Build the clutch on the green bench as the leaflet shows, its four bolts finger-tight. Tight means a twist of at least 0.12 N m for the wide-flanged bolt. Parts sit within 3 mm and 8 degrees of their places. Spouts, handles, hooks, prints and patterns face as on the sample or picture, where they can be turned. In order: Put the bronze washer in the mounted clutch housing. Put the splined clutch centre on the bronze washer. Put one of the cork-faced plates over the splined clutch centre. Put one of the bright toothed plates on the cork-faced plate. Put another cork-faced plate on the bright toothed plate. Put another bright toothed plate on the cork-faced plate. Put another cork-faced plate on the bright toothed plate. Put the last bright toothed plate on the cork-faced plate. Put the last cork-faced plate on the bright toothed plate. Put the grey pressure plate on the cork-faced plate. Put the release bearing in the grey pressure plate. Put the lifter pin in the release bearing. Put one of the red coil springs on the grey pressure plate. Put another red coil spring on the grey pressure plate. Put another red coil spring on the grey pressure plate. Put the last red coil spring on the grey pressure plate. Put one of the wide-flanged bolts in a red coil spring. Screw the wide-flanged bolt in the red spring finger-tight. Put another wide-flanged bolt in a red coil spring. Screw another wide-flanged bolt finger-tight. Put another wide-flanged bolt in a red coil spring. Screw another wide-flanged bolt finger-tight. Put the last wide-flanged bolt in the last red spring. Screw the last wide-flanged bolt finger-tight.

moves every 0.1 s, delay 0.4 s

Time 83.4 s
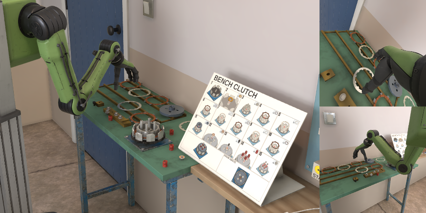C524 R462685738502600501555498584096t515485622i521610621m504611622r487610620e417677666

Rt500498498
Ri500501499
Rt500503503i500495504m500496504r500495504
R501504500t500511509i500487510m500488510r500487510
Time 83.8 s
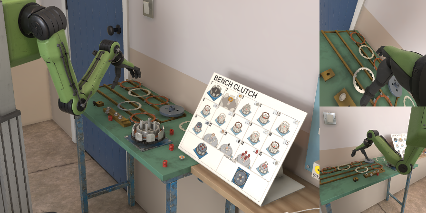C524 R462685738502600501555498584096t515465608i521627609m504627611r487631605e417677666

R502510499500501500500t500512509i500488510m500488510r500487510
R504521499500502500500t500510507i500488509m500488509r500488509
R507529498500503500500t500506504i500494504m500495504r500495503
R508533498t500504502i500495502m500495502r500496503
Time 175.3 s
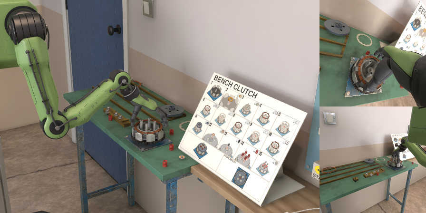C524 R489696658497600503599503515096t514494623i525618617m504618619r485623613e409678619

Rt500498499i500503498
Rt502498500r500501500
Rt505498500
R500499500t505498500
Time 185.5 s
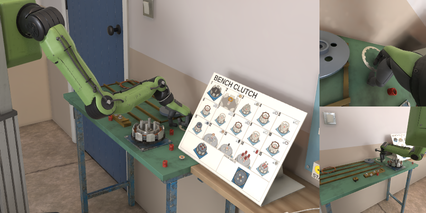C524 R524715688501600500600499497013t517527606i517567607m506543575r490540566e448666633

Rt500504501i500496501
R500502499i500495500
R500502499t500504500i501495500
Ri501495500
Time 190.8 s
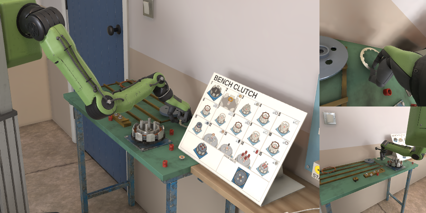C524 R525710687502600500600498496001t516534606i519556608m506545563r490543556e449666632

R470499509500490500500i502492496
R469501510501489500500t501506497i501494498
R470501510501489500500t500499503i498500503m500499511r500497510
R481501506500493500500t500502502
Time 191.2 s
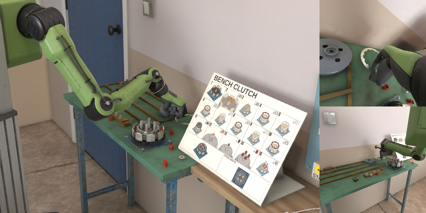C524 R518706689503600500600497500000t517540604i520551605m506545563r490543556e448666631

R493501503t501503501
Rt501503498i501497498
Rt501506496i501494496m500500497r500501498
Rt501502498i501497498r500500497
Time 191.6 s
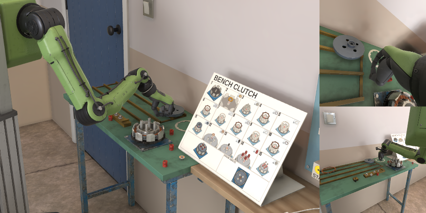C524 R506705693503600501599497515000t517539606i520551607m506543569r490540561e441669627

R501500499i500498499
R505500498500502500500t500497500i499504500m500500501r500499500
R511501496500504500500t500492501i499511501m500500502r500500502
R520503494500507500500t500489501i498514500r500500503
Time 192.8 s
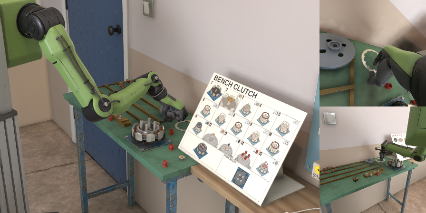C524 R519710689502600500600498501011t517528606i517566608m507543574r490540566e446667630

hold
R500503499500499500500
R500506499
R500506499500499500500
R500505500
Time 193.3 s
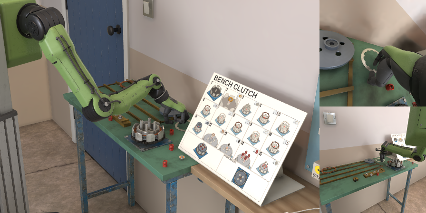C524 R520712688502600500600498502011t517529606i517566608m507543574r490540566e446667630

R500504500500499500500
R500503500
R500502500
hold
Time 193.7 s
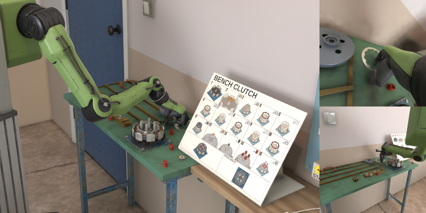C524 R520714688502600500600498503011t517529606i517566608m507543574r490540566e446667630

hold
Rt500505500i500496500
hold
Ri500496500
Ri500496501
Ri500496501
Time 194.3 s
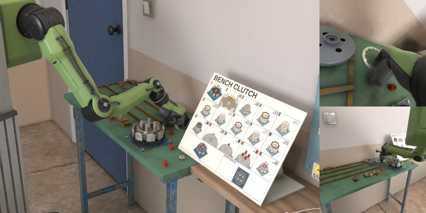C524 R520715688502600500600498504011t517529606i517566607m507543574r490540566e446668630

Rt500501500i500496500
Rt500502500i500495500
Rt500503500i500495500
Rt500503500i500496500
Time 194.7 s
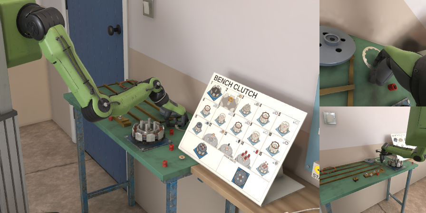C524 R520715688502600500600498504004t517534606i518561607m507543574r490540566e446668630

Rt500503500i500496500
Rt500500499i500499499
Rt501502498i501496498m500500498r500501498
Rt501504497i501495497m500500497r500500497
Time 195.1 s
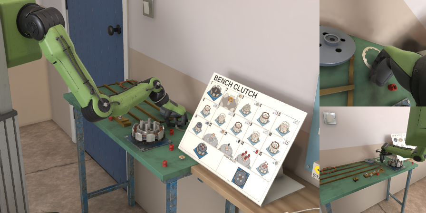C524 R520715688502600500600498504000t517536606i519555608m507543574r490540566e446668630

Rm500500497
Rt501506498i501495498m500500497r500500497
Rm500500497r500500497
Rm500500497
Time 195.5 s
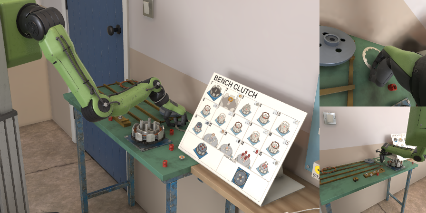C524 R520715688502600500600498504000t517535606i519554607m507543573r490540565e446668630

Rt500505497m500500497r500501497
hold
Rm500500497r500501497
R500499500500502501500
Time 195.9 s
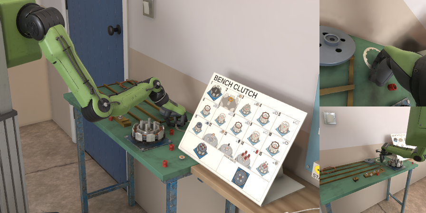C524 R520715688502600500600498504000t518536606i519555608m507543569r490540561e446668630

R499497500500504502500
R499495500500506503500m500501498r500501499
R498494500500507503500
R497494500500507503500
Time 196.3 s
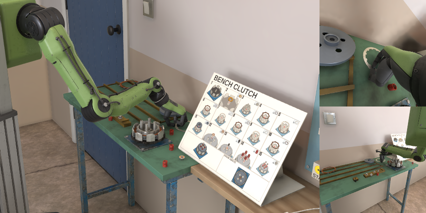C524 R520715688502600500600498504000t518536606i519554608m507544565r490541558e446668630

R496495501500506503500
R496496501500506503500
R496496500500506503500
R497497500500505502500
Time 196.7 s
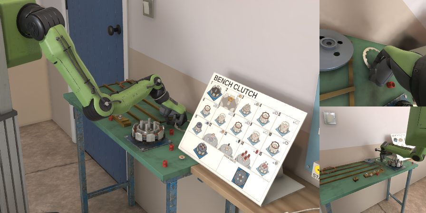C524 R519713688498600500600502495000t518536606i519554608m507544563r490542557e447667632

R497498500500504501500
R496499500500501501500
R494500501
R492500501500498500500
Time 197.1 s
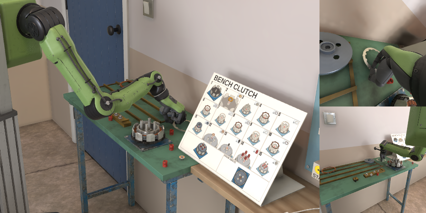C524 R518712688494600501599506486000t518536606i519554608m507544563r490542556e447667634

R490500500500497500500
R488500500500497500500
R487500501500496500500
R486500501500496500500
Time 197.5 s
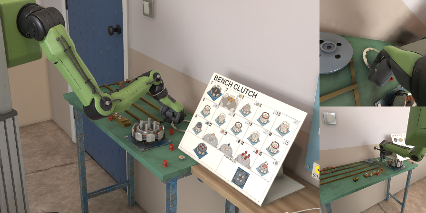C524 R516711688493600501599507485000t518536606i519554608m507544563r490542556e447667634

R487500502500496500500
R487500502500496500500
R487500502500495500500
R486500502500495500500
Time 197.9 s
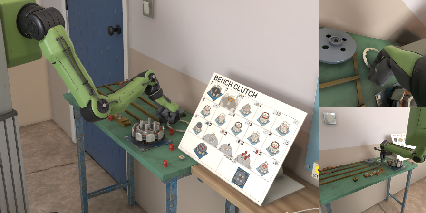C524 R511711688493600500599507490000t518536606i519554608m507544563r490542556e444669632

R487500502500495500500
R489500503500496500500
R491501502500496500500
R493500502
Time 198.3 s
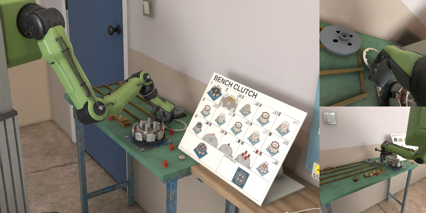C524 R505711689493600500600507496000t518536606i519554608m507544563r490542556e441670629

R496500501500499500500
hold
hold
R500501502500499500500
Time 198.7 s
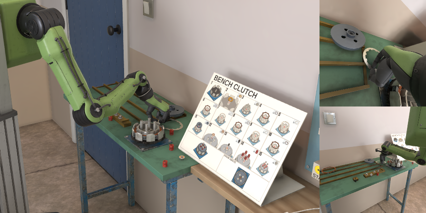C524 R501711689493600500600507503000t518536606i519554608m507544563r490542556e438671627

R500503503500498500500
hold
hold
hold
Rt500503499i500497498
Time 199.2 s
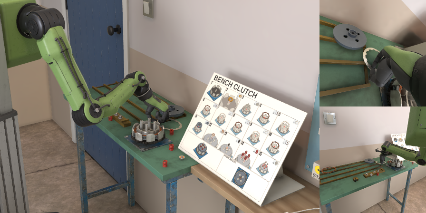C524 R500712690493600500600507504000t518536606i519554608m507544563r490542556e438671627

Rt501500500i500499500
Rt500498500i500502500
Rt500497500i500503500
Rt500495500i500507500m500500501r500500501
Rt500495501i499508500m500499506r500499505
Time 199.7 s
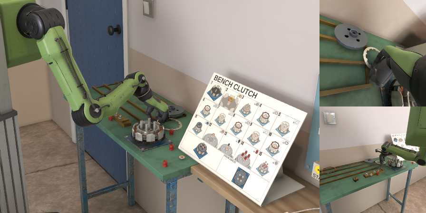C524 R500712690493600500600507505000t518536606i519554608m507544563r490542556e437671628

Rt500497500r500499505
Rm499500506r500499506
Rm499500506r500499505
hold
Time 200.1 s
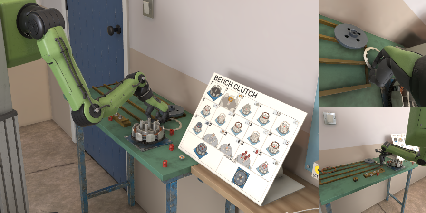C524 R500712690493600500600507505004t518533606i519558608m507544563r490542557e437671628

Rm500500503
Rr500500501
hold
hold
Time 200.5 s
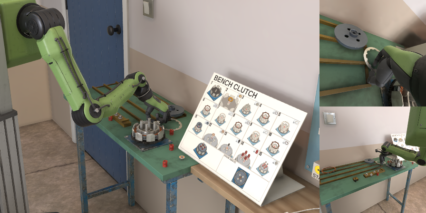C524 R500712690493600500600507505009t518530606i518564608m506544571r490541564e437671628

R500500498500499499500
R500500495500498498500
R501500493500497497500
R501501493500496497500
R500504496501494496500
R500507498501493496500
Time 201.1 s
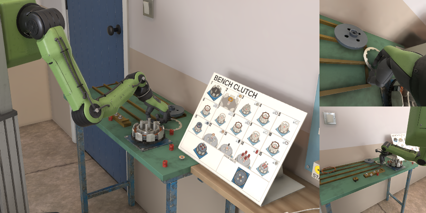C524 R500712690494600500600506505009t518530606i518564608m506543574r490540566e437671627

R500507499500493497500
R500506499500494498500
R500503500500496498500
hold
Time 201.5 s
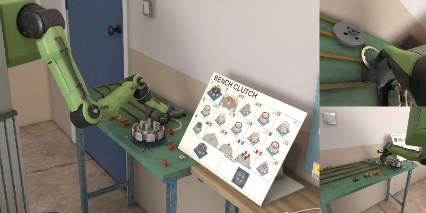C524 R501713688498600500599502511009t518530606i518564608m506543574r490540566e436670622

R499501500500500500500
Rt499500500i499501500
Rt500504500i500496500
Rt500505500i500495500
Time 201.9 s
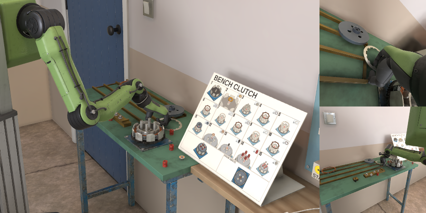C524 R501715687502600500598498520009t518530606i518564608m506543574r490540566e435670620

hold
Ri501495500
Ri501495500
Rt500502500
Rt500502500i500496500
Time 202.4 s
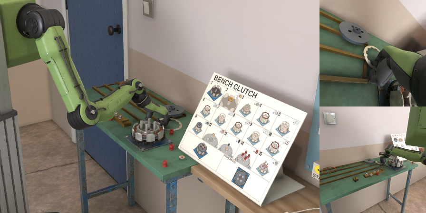C524 R501715687502600500598498520004t518533606i518560608m506543574r490540566e435670619

Rt500503500i500496500
Rt500503500i500496500
Rt500503500
Rt500504500
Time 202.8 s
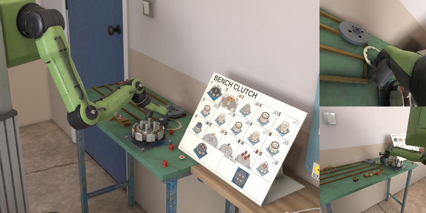C524 R501715687502600500598498520000t518536606i519556607m506543574r490540566e435670619

Rt500504500
Rt500504500
Rt500503498i500496498r500500499
Rt501506496i502492496m500500497r500500497
Rt501509494i502490494
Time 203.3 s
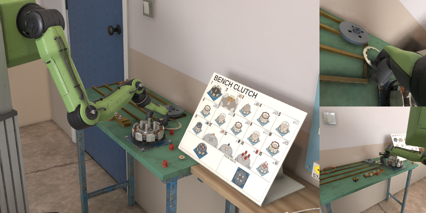C524 R501715687502600500598498520000t518540606i519552608m506543574r490540566e435670619

Rm500500497r500500497
Rm500500497r500500497
Rm500500497
Ri501491495m500500497r500500497
Rm500500497
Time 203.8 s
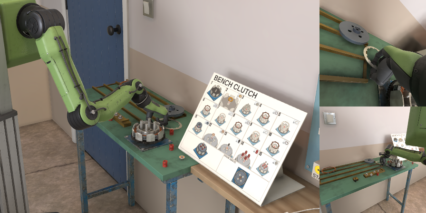C524 R501715687502600500598498520000t518541606i521551607m506543571r490540564e435670619

Rm500500497r500501497
R500499500m500500497
R500497500500501500500t502510495r500501498
R500492500500502500500m500501498r500501498
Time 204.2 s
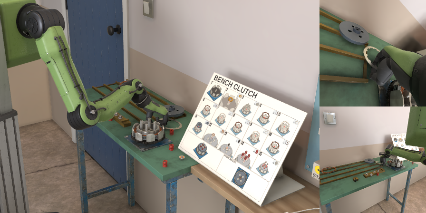C524 R501715687502600500598498520000t517541606i520551607m506544568r490540560e435670619

R499488500500503500500t502510494r500501499
R499484500500504500500m500501499r500501499
R500482500500504500500
R502480500500505500500
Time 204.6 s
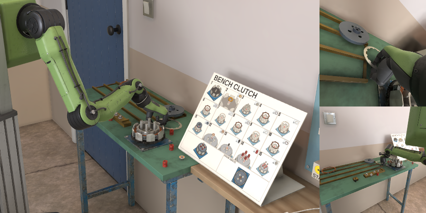C524 R501715687502600500598498519000t517541606i520551607m506544564r490542557e435670619

R504479501500506500500
R506479502500507500500
R508481502500507500500
R511483502500506500500t502508495i501492495m500501499r500501499
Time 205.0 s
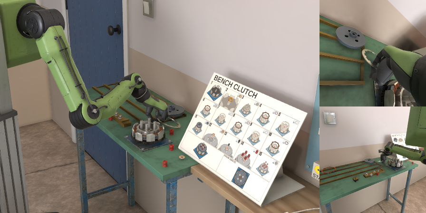C524 R501709687502600500599498514000t517541606i520551607m506545563r490543556e437669620

R513485503500506500500t501503498i500498498m500501497r500501498
R516487503500506500500t501501499i500499499m501500500r500500501
R517489504500505500500t501501499m500499503r500499503
R516489504500504500500i500499499m500499505r500498504
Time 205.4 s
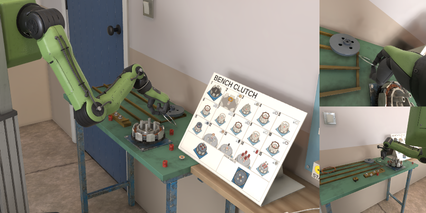C524 R503700688502600500600498505000t517541606i520551607m506545563r490543556e441668623

R512487506t500501499m500499504r500499503
R504487510500498500500m500499503r500499502
R497489514500494500500r500500502
R492492517500491500500m500500502
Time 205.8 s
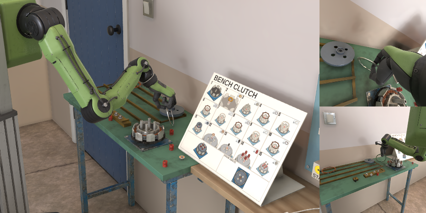C524 R509695689502600500600498496000t517540606i520552608m507545562r490543556e446667628

R490495518500490500500t501503498i501497498r500500501
R490497518500489500500t501507496i501493496m500500501
R489499518500489500500t502510494i502490494m500500498r500500498
R489500518500490500500i502491495m500500497
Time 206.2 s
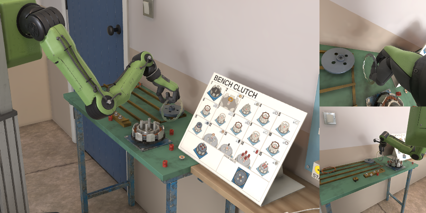C524 R512690693502600500600498498000t517540606i519552607m507544567r490542559e449666633

R488500519500490500500t502510495m500500497r500501497
R489500519500490500500t502511495i502491495m500501497
R489500519500490500500r500501498
R489500519500490500500
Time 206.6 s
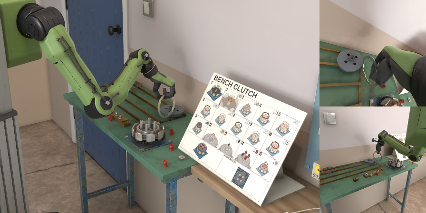C524 R508688700502600500599498514000t517540606i519551607m507544567r490542560e447668638

R489500519501491500500
R488500519501491500500t502508495i502493495m500501498r500501499
R488501518500491500500t501503498i501498498m500501497r500501498
R489503518500491500500i501497498m500500501r500499500
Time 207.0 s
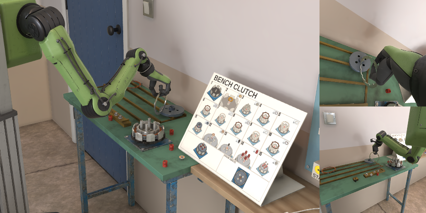C524 R503689708502600500596498528000t517541606i519551607m507545563r490543557e443670643

R489504518500491500500t501507496i501493496m500499503r500499502
R489503518500491500500t502510494i502490494r500499502
R490503517500492500500m500500501
R491503515500493500500m500500499r500500499
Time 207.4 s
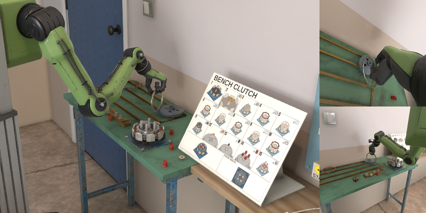C524 R498689716502600501591498541000t517541606i519551607m507546561r490544555e440672648

R493503512500495500500
R495502508500497500500
R497501504500498500500t501506497i501495497m500501498r500501498
R498501502t501505498i501496498r500501499
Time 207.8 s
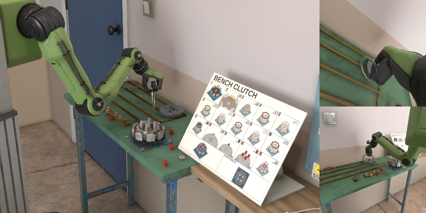C524 R494690723502600501585498552000t517541606i519551607m507545564r490543557e436673654

Rt502509495i502492495m500500501r500500501
Rt502511494i502491494
Rm500500501r500500501
Rt502510494
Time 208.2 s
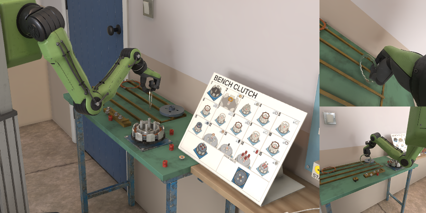C524 R492691727502600501582498557000t517541606i519551607m507545563r490543555e434674657

hold
hold
R500501500
R499503500
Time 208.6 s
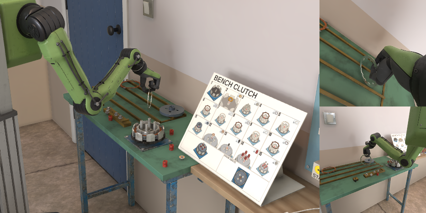C524 R492691727502600501582498557000t517541606i519551608m507545563r490543556e434674657

R499507500500499500500
R497509500
R492507501500497500500
R487505501500496500500
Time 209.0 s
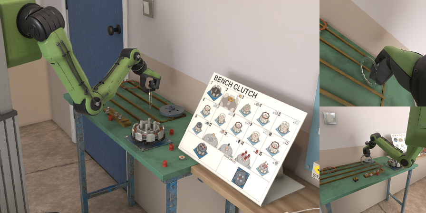C524 R492692727502600501582498557000t517541606i519551608m507545563r490543556e434674657

R484504501500495500500
R482504499500495500500
R482504497500496500500
R483506494500497500500
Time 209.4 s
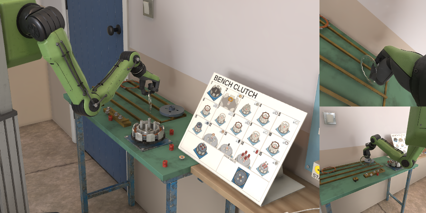C524 R490695727502600501581498559000t517541606i519551608m507545563r490543556e432675656

R485507492500498500500
R486509491500498500500
R487510490
R489510489
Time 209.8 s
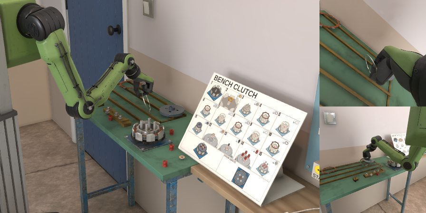C524 R483696727502600501577498564000t517541606i519551608m507545563r490543556e426677654

R490511489
R492512489
R492513489
R493513489
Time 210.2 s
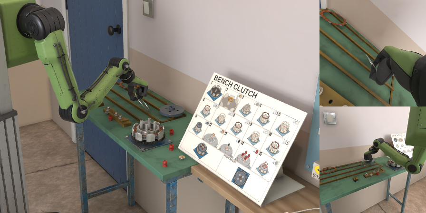C524 R477700723502600501575498566000t517541606i519551608m507545563r490543556e421678649

R493513490
R493512491
R494511492
R496508494
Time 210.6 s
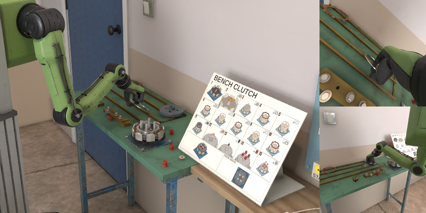C524 R474705718502600501575498566000t517541606i519551608m507545563r490543556e416679642

R497506496
R498504498500499500500
hold
R500500500500500500500
